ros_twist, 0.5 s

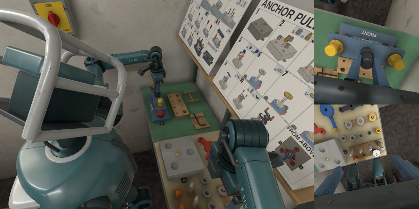R 383 -97 1122, 0 0 -100, 0 -100 0, 110. L 307 504 983, 0 0 -100, -6 100 0, 24. Base. Camera 202 -268 1605, 9 72 -69, 99 -16 -3

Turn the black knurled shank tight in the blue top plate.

right_twist: {linear: {x: 0.000, y: 0.000, z: 0.000}, angular: {x: 0.00, y: 0.00, z: 0.00}}
right_gripper: {position: 0.110}
left_twist: {linear: {x: 0.002, y: 0.000, z: 0.000}, angular: {x: 0.01, y: 0.01, z: 0.25}}
left_gripper: {position: 0.039}
cmd_vel: {linear: {x: 0.000, y: 0.000}, angular: {z: 0.000}}
